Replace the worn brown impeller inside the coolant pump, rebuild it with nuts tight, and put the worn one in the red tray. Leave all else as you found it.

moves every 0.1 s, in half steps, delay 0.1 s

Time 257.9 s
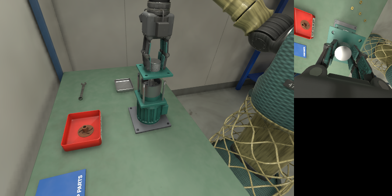C538 R509553360500600500595500530041e543473473

R500518502e496506498
hold
hold
hold
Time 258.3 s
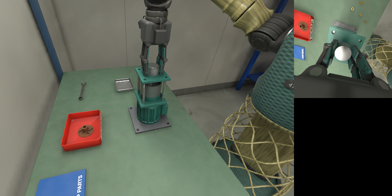C538 R509556360500600501595500530041e542474473

R498500500
R498504500
R500506500
R502508500
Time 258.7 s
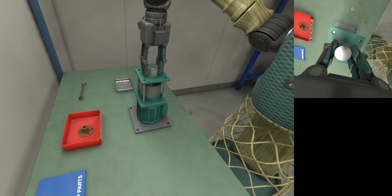C538 R508557361500600500595500530041e542474473

R502508500
R500508500
R496508500
R494504502
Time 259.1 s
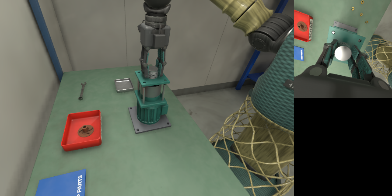C538 R508559361500600500595500530041e541475473

R496500502
hold
hold
R500504500
R502508500
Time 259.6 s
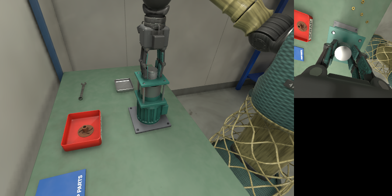C538 R508560361500600500595500530041e541475473

R502508500
R502506500502498500500
R502504500502500500500
R502504500500504500500
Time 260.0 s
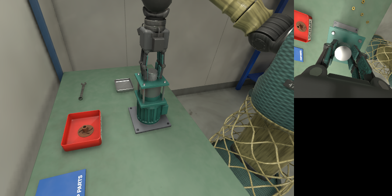C538 R508561361500600501595500531041e541475472

R500506500
R500504500500500500500
R500504500
hold
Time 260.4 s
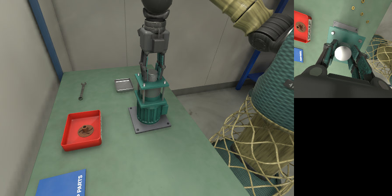C538 R508562361500600501595500530041e541475472

hold
R500506500500500500523
hold
hold
hold
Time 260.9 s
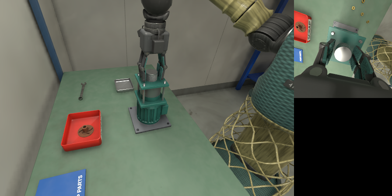C538 R508563361500600501595500530064e541475472

R502484500e502502504
R502458500e509494507
R501442506500490500500e515490515
R499440516500474500500e516496525
